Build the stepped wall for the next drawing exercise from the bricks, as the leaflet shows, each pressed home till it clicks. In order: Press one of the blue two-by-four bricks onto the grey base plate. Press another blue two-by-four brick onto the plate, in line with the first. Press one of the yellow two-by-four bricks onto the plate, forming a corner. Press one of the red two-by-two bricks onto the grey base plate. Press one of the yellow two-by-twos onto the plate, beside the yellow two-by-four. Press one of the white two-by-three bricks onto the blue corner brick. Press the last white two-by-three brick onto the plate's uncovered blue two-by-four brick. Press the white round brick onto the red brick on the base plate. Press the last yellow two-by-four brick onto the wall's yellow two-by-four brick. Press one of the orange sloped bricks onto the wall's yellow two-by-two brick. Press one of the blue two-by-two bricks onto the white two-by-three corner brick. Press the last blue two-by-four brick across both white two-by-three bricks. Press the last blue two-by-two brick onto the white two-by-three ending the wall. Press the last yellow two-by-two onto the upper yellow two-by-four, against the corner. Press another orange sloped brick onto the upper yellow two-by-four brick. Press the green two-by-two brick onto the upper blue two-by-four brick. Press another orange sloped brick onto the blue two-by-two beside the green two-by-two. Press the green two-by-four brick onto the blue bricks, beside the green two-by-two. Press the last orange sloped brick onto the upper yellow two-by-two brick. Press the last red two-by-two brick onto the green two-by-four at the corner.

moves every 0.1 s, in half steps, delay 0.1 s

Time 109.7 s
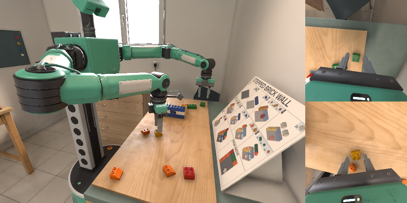C521 R506591393499600500519500402043e433524336 L586585482500600500591500459043e530513556

R500526500
R498516501
hold
hold
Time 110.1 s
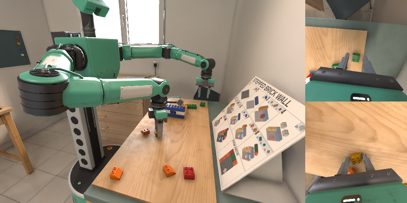C521 R506596393499600500519500402043e433525337 L586585482500600500591500459043e530513556

R498498501500502500460
R498498501500502500460
R498498501500500500460
hold
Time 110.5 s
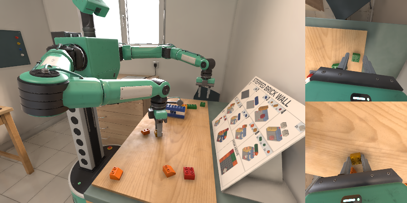C521 R506596393499600500518500402030e433525337 L586585482500600500591500459043e530513556

hold
hold
R510478517500488500500
R524460535500476500500
R540448555499464498500
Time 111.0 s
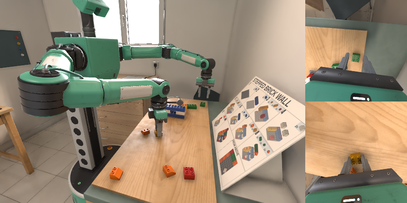C521 R507594395499600500524500403030e437524338 L586585482500600500591500459043e530513556

R550446568499456498500
R557448578500454500500
R558454580500454500500
R559460581500454500500e582478560
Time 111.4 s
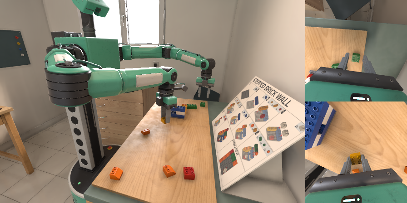C521 R517585406500600500548500412030e448521344 L586585482500600500591500459043e530513556

R559462581499454498500
R559466581500454500500
R560470583500454500500
R562478582500454500500
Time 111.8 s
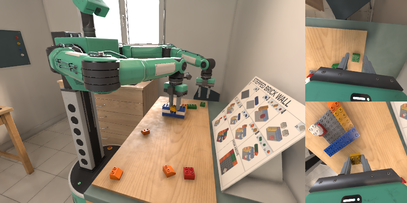C521 R531576425499600500577500437030e468517361 L586585482500600500591500459043e530513556

R561486580501456497500
R547504563501464497500
R531520542501472497500
R513522520500484500500
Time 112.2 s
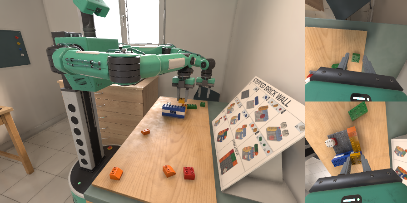C521 R542575439500600500591500459030e477516373 L586585482499600500591500459043e530513556

R503514505
hold
hold
hold
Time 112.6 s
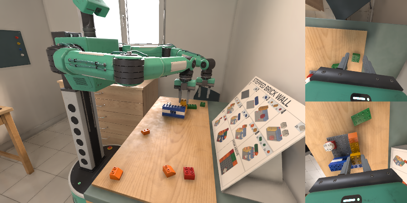C521 R544578442499600500594500466030e479518376 L586585482500600500591500459043e530513556

hold
hold
R496498497
hold
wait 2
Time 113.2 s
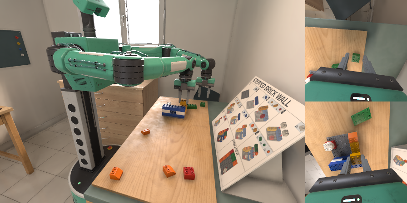C521 R544578442499600500594500466030e478518376 L586585482499600500591500459043e530513556

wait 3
R497502499
R496508497
R496516497
R497520499
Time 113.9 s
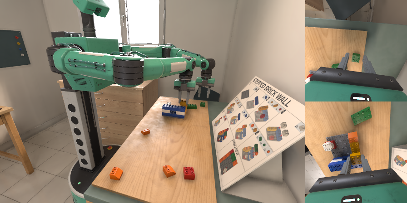C521 R544580441499600500594500466030e478519376 L586585482500600500591500459043e530513556

R499518498
R499512498
R496508497
R497504499
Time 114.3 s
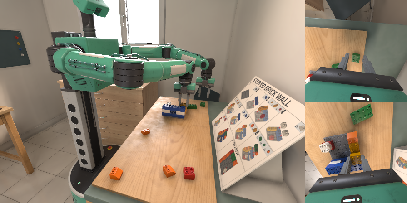C521 R544583441499600500594500466030e478521376 L586585482499600500591500459043e530513556

R497504499
R497506499
R497512499
R497516499
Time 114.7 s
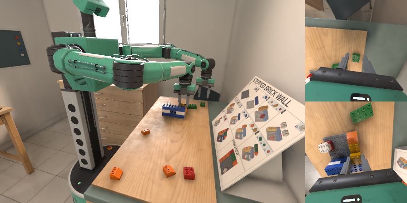C521 R544584441500600500594500466030e478521376 L586585482500600500591500459043e530513556

R497518499
R497516499
hold
R497516499500500500500
R497508499
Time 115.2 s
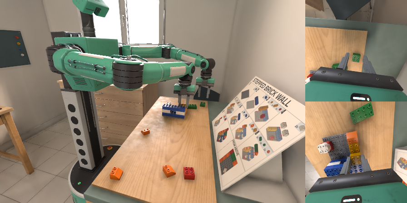C521 R544585441500600500594500466030e478522376 L586585482500600500591500459043e530513555

R497502499
R497500499
hold
hold
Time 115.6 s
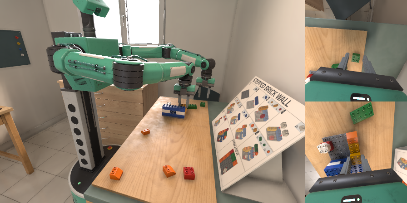C521 R544585441500600500594500466030e478522376 L586585482499600500591500459043e530513556

R497500499500500500510
R497500499500500500507
hold
hold
R496478500
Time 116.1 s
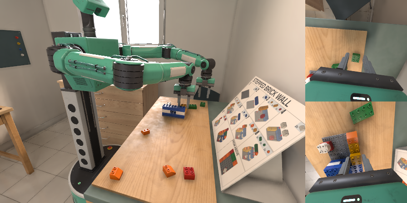C521 R544585441500600500594500466037e478522376 L586585482499600500591500459043e530513556

R496442500
R492430482500504500506
R483450450500512500500
R472474417500518500500
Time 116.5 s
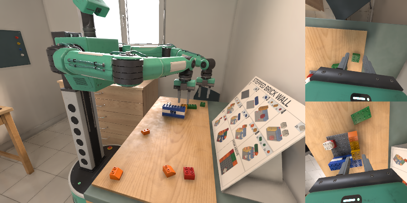C521 R543575439500600499593500464043e476516371 L586585482500600500591500459043e530513556

R467490399500522500500
R466498393500524500500
R466504393500524500500
R465506396500524500500
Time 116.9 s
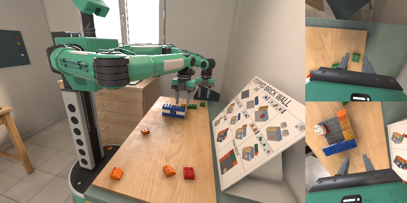C521 R537574418500600500586500449043e463516357 L586585482500600500591500459043e530513556

R465508396500524500500
R465508396500524500500e437498448
R466510395500524500500
R466510395500524500500
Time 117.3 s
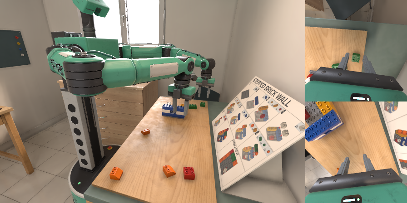C521 R530575399500600500578500437043e453517347 L586585482500600500591500459043e530513556

R466510398500522500500
R466512398498524501500
R466514398498524501500
R466516398500524500500
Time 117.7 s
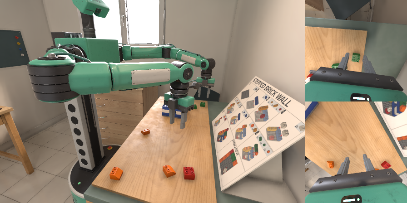C521 R524578377500600500566500424043e438517338 L586585482500600500591500459043e530513556

R466518398500524500500
R466520398500524500500e454504482
R467522399500522500500e460502486
R471526411500520500500e469504490
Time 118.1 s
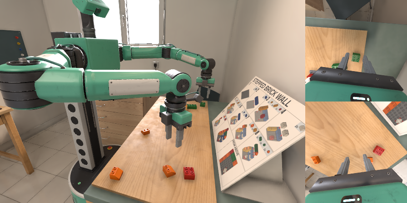C521 R516583352500600500550500413043e423519332 L586585482499600500591500459043e530513556

R479528434498518501500
R486520459498512501500
hold
R497500499
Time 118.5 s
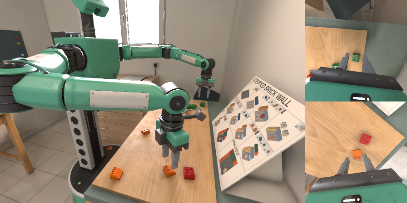C521 R512588340499600500540501408043e420520331 L586585482500600500591500459043e530513556

hold
hold
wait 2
R500498504
R501498506
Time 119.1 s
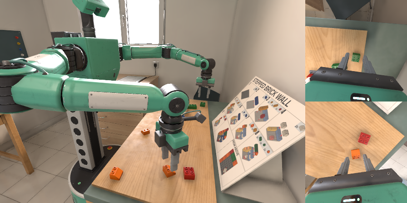C521 R512588339499600500540500408043e420520331 L586585482500600500591500459043e530513556

hold
hold
hold
R497506504
R497518504
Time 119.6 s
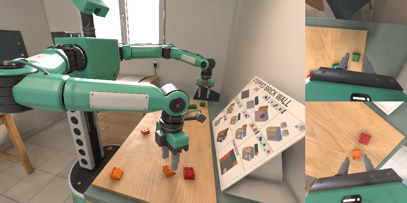C521 R512589340499600500540500408043e420520331 L586585482500600500591500459043e530513556

R499530503
R500534500
R499526503
R497514504
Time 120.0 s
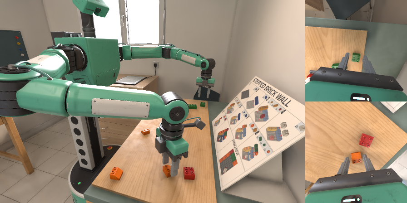C521 R512596340499600500540500408043e421523332 L586585482500600500591500459043e530513556

R499504503
hold
hold
R498496501499500498460
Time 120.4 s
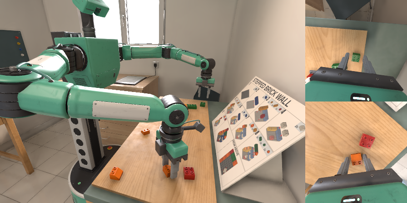C521 R512597340499600500540500408043e421523332 L586585482500600500591500459043e530513556

R498496501499500498460
R497496502500500500467
R497498504
R499498503
hold
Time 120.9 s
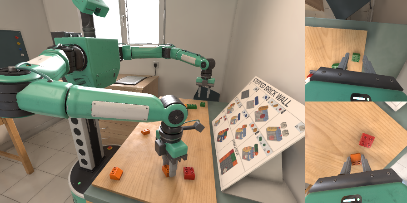C521 R512597340499600500540500408030e421523332 L586585482500600500591500459043e530513556

hold
R505482525500496500500
R513466552500488500500
R523458579500482500500
R529460596500480500500
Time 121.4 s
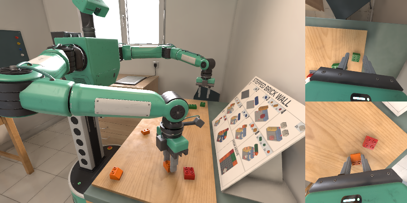C521 R514594344500600500543500410030e422522332 L586585482500600500591500459043e530513556

R531464604500478500500
R531468604500478500500e558486522
R532470606500478500500
R530472607500478500500
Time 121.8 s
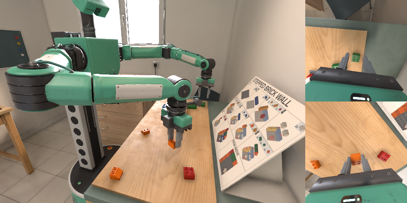C521 R521586367500600500558500419030e435519337 L586585482500600500591500459043e530513556

R530472607500478500500
R532474606500478500500
R533476608500478500500
R530478607502478499500
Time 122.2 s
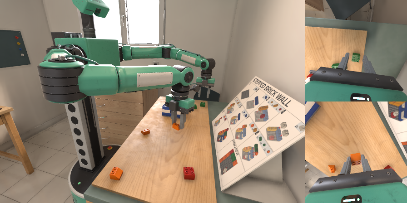C521 R528581389499600499571500429030e449518345 L586585482500600500591500459043e530513556

R530478607502478499500
R530478607500478500500
R532482606500478500500
R533484608500478500500
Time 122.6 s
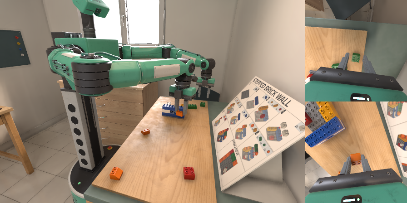C521 R535576412499600500581500441030e463517356 L586585482500600500591500459043e530513556

R532486606501478497500e566494573
R530488607501478497500e565492578
R530494607500478500500
R530502602500478500500
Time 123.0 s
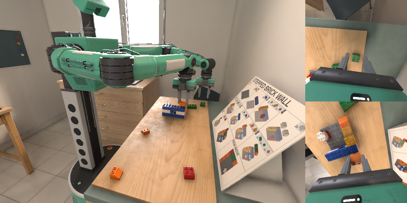C521 R542574434500600500589500455030e476516372 L586585482500600500591500459043e530513556

R525510582502482499500
R513520557501486497500
R506520527
R499512507
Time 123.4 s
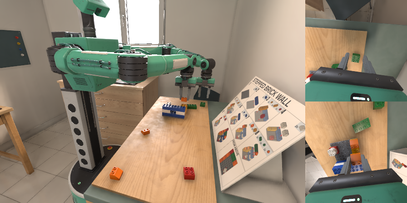C521 R547577450500600500594500466030e482518383 L586585482499600500591500459043e530513556

R497504499
hold
hold
hold
hold
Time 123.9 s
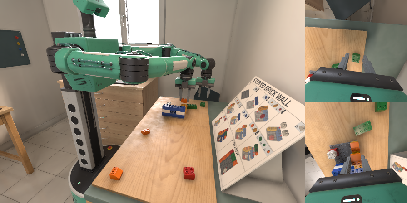C521 R547578450500600500594500466030e482518383 L586585482500600500591500459043e530513556

R496498497
R495498496
hold
hold
hold
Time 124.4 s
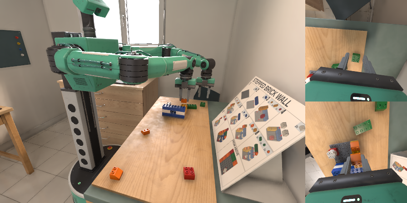C521 R547578449500600500594500466030e482518382 L586585482499600500591500459043e530513556

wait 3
R499502498
R499508498
R499516498
R499520498
R496518497500500500500
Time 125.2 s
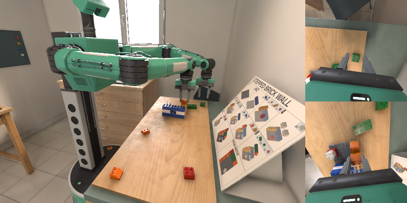C521 R547582449500600500594500466030e482520382 L586585482499600500591500459043e530513556

R496514497
R496508497
R497506499
R497504499
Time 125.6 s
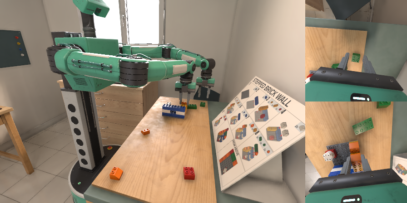C521 R547584449500600500594500466030e482521382 L586585482500600500591500459043e530513556

R497506499
R497510499
R497516499
R497518499
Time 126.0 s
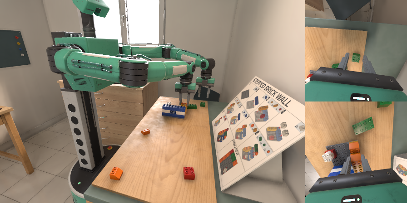C521 R547585449500600500594500466030e482522382 L586585482500600500591500459043e530513556

R497516499
hold
hold
R497508499
R497502499
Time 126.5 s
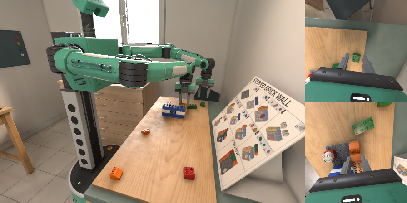C521 R547585449500600500594500466030e482522382 L586585482500600500591500459043e530513555

R497500499
hold
hold
R497500499500500500510
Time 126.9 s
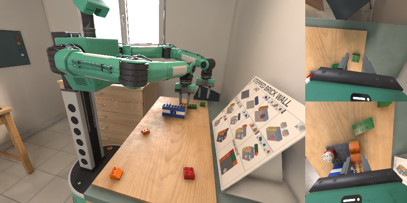C521 R547585449500600500594500466030e482522382 L586585482499600500591500459043e530513556

R497500499500500500507
hold
hold
R498476501
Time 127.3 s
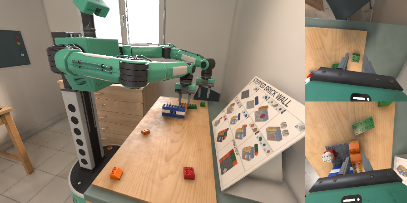C521 R547586449500600500594500466037e482522382 L586585482499600500591500459043e530513556

R498440501
R489428492500510500506
R473448476500530500500
R458474462500548500500 L491504484
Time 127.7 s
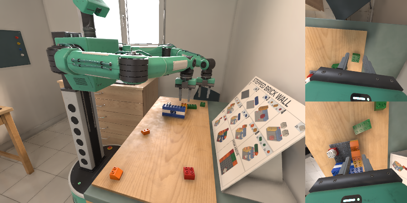C521 R546577449500600500593500464037e482517381 L586585482499600500591500459043e530513556

R449490453500556500500 L485516456
R444498449500560500500 L482518451
R443504447500560500500 L489508472
R444506449501560502500
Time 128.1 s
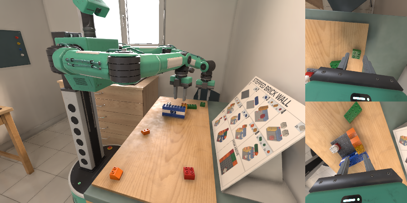C521 R535574438500600500569500428043e473516367 L584588475499600500591500459043e531515550

R444506453501560502500
R444506453500560500500
R445508451500560500500
R445510451500560500500e450500452
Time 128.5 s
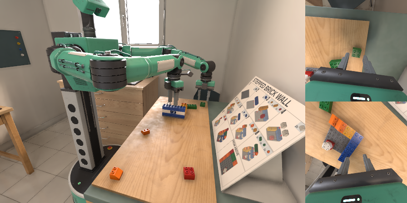C521 R524575428500600500533500406043e462518356 L584588475500600500591500459043e531515550

R445510451501560502500
R446510452501560502500 L498498501
R446512452500560500500
R445514451498560501500
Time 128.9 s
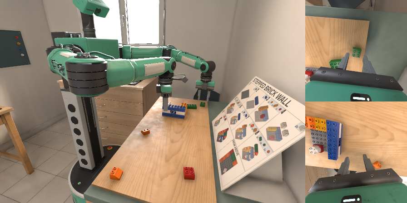C521 R513578418500600501489501401043e451518346 L584588475500600500591500459043e531515550

R446514452498558501500
R446514452500560500500
R445516455500560500500
R447520454500560500500
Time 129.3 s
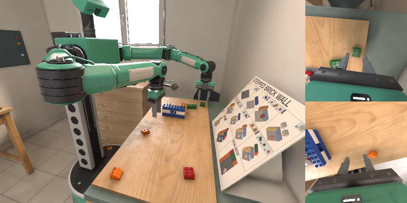C521 R503581409500600500454500411043e441520340 L584588475500600500591500459043e531515550

R447522454500560500500
R455524461501554502500e443504477
R467526473501542502500
R481520486500528500500
